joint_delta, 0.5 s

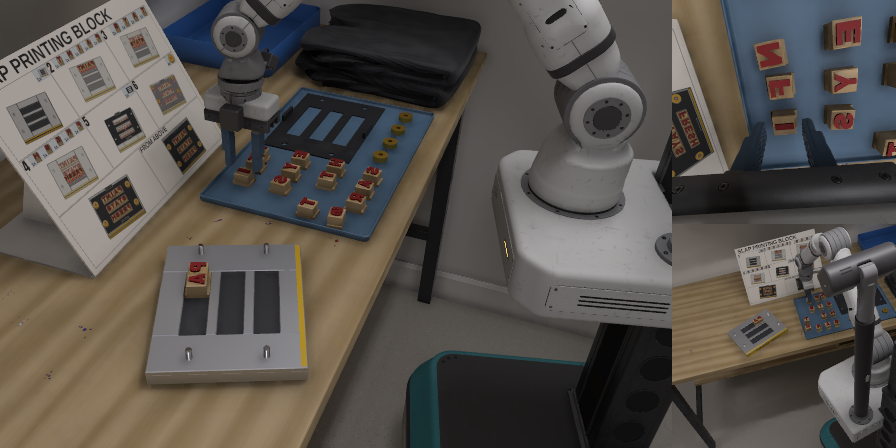R joints 0 35 102 0 44 -75, 600 -4 47, -1 0 -100, -96 27 1, 38. Torso joints 434. Camera 397 988 655, 4 -81 -59, -100 -8 5

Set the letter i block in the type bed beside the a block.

R497510501498489503500
